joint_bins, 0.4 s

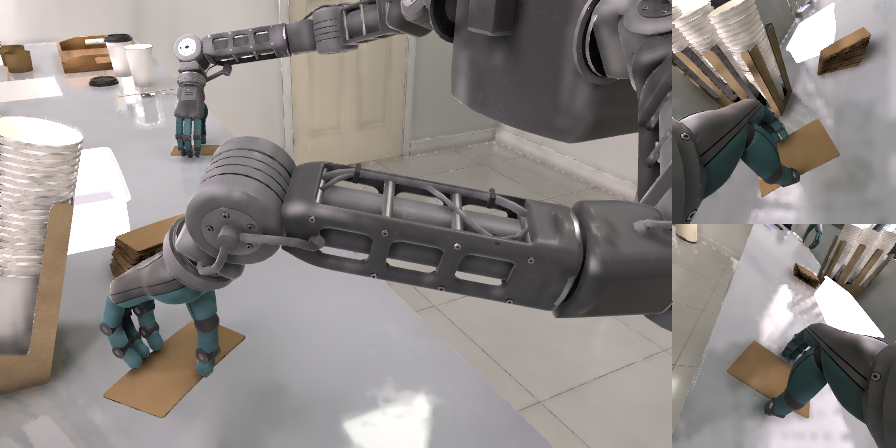R joints 20 72 -20 56 113 -85 -98, 430 -630 14, 1 1 -100, 39 92 1, 77, tips 15 0 124, 21 90 125, 4 94 125, -12 92 122. L joints 58 48 -53 86 82 -63 -23, 626 234 104, 2 -2 -100, -64 76 -3, 52, tips 14 -11 124, 21 -76 125, 4 -79 125, -12 -73 122. Torso joints 388. Base. Camera 663 710 472, -36 -82 -45, -91 40 0

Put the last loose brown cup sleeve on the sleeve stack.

130 127 128 127 127 127 128 124 128 132 128 128 126 128 128 124 128 128 121 128 140 119 119 151 122 120 151 99 128 128 128 128 128 128 128 128 128 128 128 128 129 128 128 128
